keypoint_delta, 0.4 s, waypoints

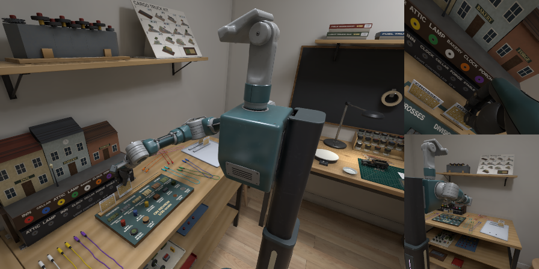R -345 573 733, -2 100 7, -86 -5 51, 0, tips 15 40 124, 23 53 126, 7 52 126, -10 42 58, -22 41 53. Base. Camera 680, 1 40 91, 100 -2 0

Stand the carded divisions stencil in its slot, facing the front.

R501501501504500497496500502t501508497i499496499m499496499r500500500l500500500 B500500500
